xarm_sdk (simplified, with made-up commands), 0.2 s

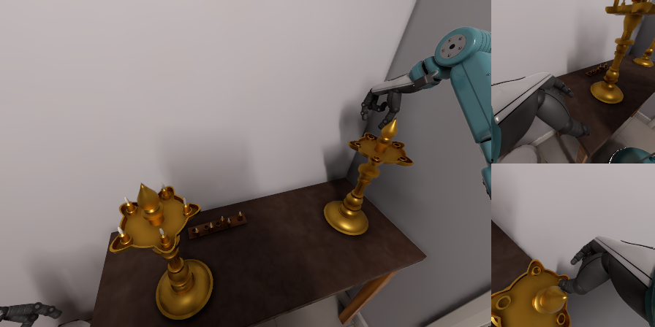R 548 -542 386, 0 0 -100, 99 11 0, 25, tips 17 20 124, 15 77 125, 7 43 71. L 362 316 148, -18 -65 -74, -96 26 0, 48, tips 15 -4 125, 15 -90 126, 6 -44 74. Base. Head -18 38. Camera 146 -25 652, 75 -24 -62, -31 -95 0
right.set_servo_cartesian([547.9, -541.5, 385.9, 179.9, -0.1, 96.2])
right.set_gripper_position(218)
right.move_thumb(16.8, 20.3, 124.3)
right.move_index(15.1, 76.8, 125.2)
right.move_middle(6.5, 43.0, 70.7)
left.set_servo_cartesian([362.3, 316.2, 148.5, 179.7, -42.1, -105.1])
left.set_gripper_position(422)
left.move_thumb(15.2, -4.1, 124.6)
left.move_index(15.2, -89.6, 125.7)
left.move_middle(6.3, -43.9, 74.3)
base.move(0.0, 0.0, 0.0)
head.move(-17.9, 38.0)

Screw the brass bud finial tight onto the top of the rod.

right.set_servo_cartesian([529.7, -551.8, 383.1, 179.9, -0.1, 96.5])
right.set_gripper_position(308)
right.move_thumb(9.4, 10.0, 123.2)
right.move_index(15.1, 76.5, 125.2)
right.move_middle(6.5, 43.3, 73.6)
left.set_servo_cartesian([361.6, 315.1, 149.2, 179.7, -42.0, -105.1])
left.set_gripper_position(423)
left.move_thumb(15.1, -4.2, 124.6)
left.move_index(15.2, -89.8, 125.7)
left.move_middle(6.3, -43.9, 74.5)
base.move(-0.1, -0.3, -0.1)
